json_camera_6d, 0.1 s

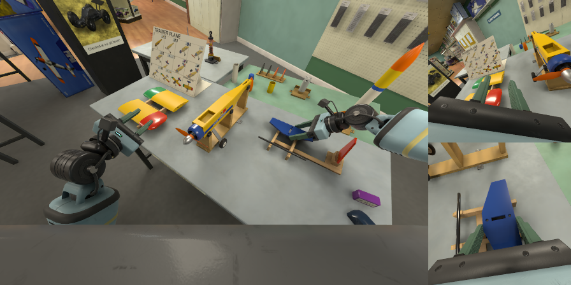R 358 -46 627, -52 16 84, 59 -65 48, 68. L -230 -79 461, 31 -63 71, 68 67 30, 39. Base. Head 0 53. Camera 526, 0 -60 -80
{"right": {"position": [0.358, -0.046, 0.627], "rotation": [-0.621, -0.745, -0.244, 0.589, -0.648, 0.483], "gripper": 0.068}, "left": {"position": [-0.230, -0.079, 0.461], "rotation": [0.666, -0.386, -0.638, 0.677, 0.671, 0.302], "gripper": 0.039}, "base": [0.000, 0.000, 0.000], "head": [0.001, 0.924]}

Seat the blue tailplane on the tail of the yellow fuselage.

{"right": {"position": [0.351, -0.068, 0.599], "rotation": [-0.628, -0.736, -0.251, 0.574, -0.657, 0.489], "gripper": 0.058}, "left": {"position": [-0.231, -0.079, 0.461], "rotation": [0.666, -0.386, -0.638, 0.677, 0.671, 0.302], "gripper": 0.039}, "base": [0.000, 0.000, 0.000], "head": [0.001, 0.924]}
